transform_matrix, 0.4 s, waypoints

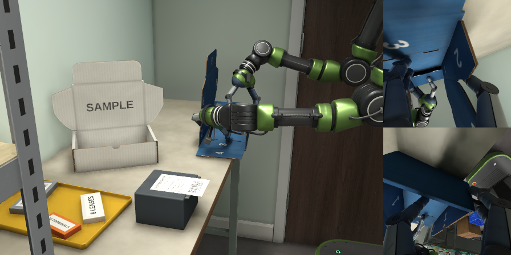R 563 -86 850, -5 34 -94, -84 -52 -14, 74, tips 0 -44 146, 12 49 147, -12 44 148. L 646 127 850, 33 -78 -53, 92 16 35, 82, tips 0 25 146, 12 -75 146, -12 -74 147. Base. Camera 371 1319 1279, 25 -91 -33, -96 -27 0
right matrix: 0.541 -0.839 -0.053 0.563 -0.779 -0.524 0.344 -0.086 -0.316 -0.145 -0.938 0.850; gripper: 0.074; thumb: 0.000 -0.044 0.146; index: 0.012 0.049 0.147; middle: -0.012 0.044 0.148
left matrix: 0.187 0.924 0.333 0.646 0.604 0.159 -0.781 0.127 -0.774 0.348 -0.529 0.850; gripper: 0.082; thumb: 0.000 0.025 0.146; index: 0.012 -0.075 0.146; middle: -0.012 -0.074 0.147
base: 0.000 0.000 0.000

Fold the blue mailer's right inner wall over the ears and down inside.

right matrix: 0.748 -0.662 -0.047 0.548 -0.653 -0.747 0.122 -0.091 -0.116 -0.060 -0.991 0.831; gripper: 0.013; thumb: 0.000 -0.013 0.140; index: 0.012 0.016 0.143; middle: -0.012 0.016 0.143
left matrix: 0.211 0.915 0.342 0.642 0.613 0.149 -0.776 0.125 -0.761 0.374 -0.530 0.839; gripper: 0.087; thumb: 0.000 0.021 0.145; index: 0.012 -0.091 0.138
